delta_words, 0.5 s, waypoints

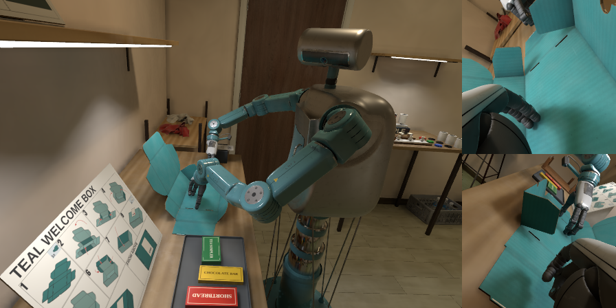R -58 590 1254, -1 100 -9, -13 -9 -99, 29, tips 16 16 107, 16 78 108, 6 44 74. L -107 595 941, -19 98 -5, 32 1 -95, 84, tips 14 3 124, 19 -95 125, 4 -95 125. Base. Camera 611, 3 38 93, 100 -7 0

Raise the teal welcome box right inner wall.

R left 1 down 4 away 1 ccw 1 close 1t500500500i500499500m500500500 L right 2 down 16 near 5 tipaway 0 close 2t501498500i502501501m500501500 B500500500
